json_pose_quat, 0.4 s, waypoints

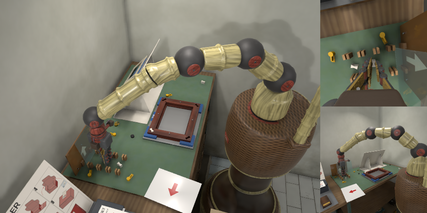R 800 124 36, 0 0 -100, 88 -48 1, 10. Base. Camera 576 845 1035, -3 -72 -69, -100 7 -3
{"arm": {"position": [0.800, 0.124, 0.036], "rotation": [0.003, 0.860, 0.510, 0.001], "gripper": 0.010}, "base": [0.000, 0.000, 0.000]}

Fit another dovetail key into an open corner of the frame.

{"arm": {"position": [0.825, 0.124, 0.169], "rotation": [-0.011, 0.881, 0.473, 0.007], "gripper": 0.000}}
